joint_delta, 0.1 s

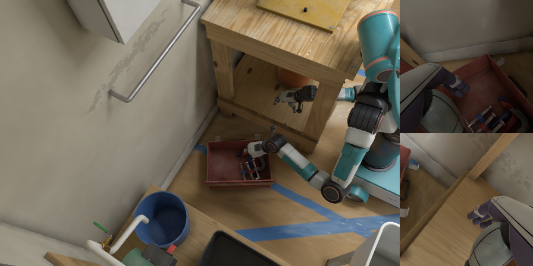R joints 22 1 -33 106 -22 -70 34, 520 -1 295, 0 0 -100, 100 0 0, 93, tips 15 -10 122, 21 103 119, 4 105 123, -13 105 119, -28 101 98. L joints 15 33 -6 112 15 -65 56, 535 299 310, 2 -26 -97, -85 -52 12, 68, tips 15 -6 122, 24 -89 123, 6 -89 123, -9 -31 78, -18 -32 70. Torso joints 12. Camera 235 950 2009, 32 -31 -89, -85 -52 -12

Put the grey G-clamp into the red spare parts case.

done
